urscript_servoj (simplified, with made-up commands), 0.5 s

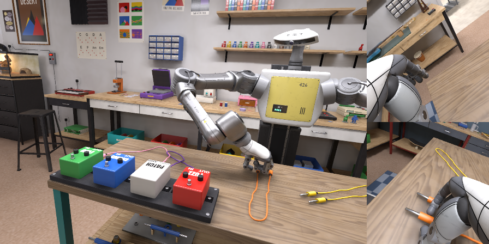R joints 75 62 -95 95 -43 51 119, 504 -135 7, -30 1 -95, 3 100 0, 11, tips 16 31 122, 18 70 124, 6 47 80, -11 44 71. L joints 45 77 -8 128 76 -99 51, 559 378 286, 0 0 -100, -100 0 0, 104, tips 9 10 133, 25 -112 135, 6 -113 135, -11 -113 131. Torso joints 664. Base. Camera 1285 -189 382, -92 -30 -26, -32 95 5
right: servoj([1.3124, 1.0736, -1.6648, 1.6639, -0.7567, 0.8823, 2.0809])
right: rq_move(228)
right: set_thumb([0.016, 0.031, 0.122])
right: set_index([0.018, 0.070, 0.124])
right: set_middle([0.006, 0.047, 0.080])
right: set_ring([-0.011, 0.044, 0.071])
left: servoj([0.7841, 1.3356, -0.1406, 2.2259, 1.3186, -1.7294, 0.8833])
left: rq_move(0)
left: set_thumb([0.009, 0.010, 0.133])
left: set_index([0.025, -0.112, 0.135])
left: set_middle([0.006, -0.113, 0.135])
left: set_ring([-0.011, -0.113, 0.131])
set_torso([0.664])
set_base([0.000, 0.000, 0.0000])

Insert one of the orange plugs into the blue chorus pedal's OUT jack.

right: servoj([1.3118, 1.0732, -1.6648, 1.6621, -0.7563, 0.8829, 2.0795])
right: rq_move(255)
right: set_thumb([0.018, 0.041, 0.122])
right: set_index([0.019, 0.059, 0.124])
right: set_ring([-0.011, 0.043, 0.070])
set_base([0.000, 0.000, 0.0003])
